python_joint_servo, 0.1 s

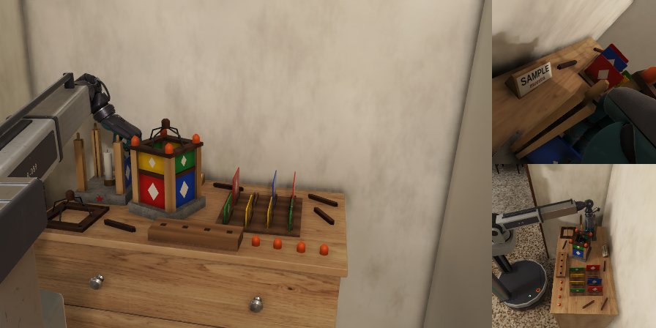R joints -1 95 252 -36 -98 90, 781 -99 1058, -3 2 -100, -7 -100 -1, 8, tips 14 35 122, 23 59 121, 6 58 124, -8 29 66, -17 31 57. Torso joints 693. Base. Camera -509 -372 1492, 94 -5 -33, -4 -100 3
arm.servo_j([-0.013, 1.663, 0.252, -0.634, -1.716, 1.563])
arm.gripper.move(0.008)
arm.move_thumb(0.014, 0.035, 0.122)
arm.move_index(0.023, 0.059, 0.121)
arm.move_middle(0.006, 0.058, 0.124)
arm.move_ring(-0.008, 0.029, 0.066)
arm.move_little(-0.017, 0.031, 0.057)
torso.move(0.693)
base.move(0.000, 0.000, 0.000)

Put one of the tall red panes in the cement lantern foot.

arm.gripper.move(0.019)
arm.move_thumb(0.014, 0.032, 0.121)
arm.move_index(0.024, 0.067, 0.122)
arm.move_middle(0.006, 0.064, 0.123)
arm.move_ring(-0.008, 0.030, 0.070)
arm.move_little(-0.018, 0.032, 0.067)
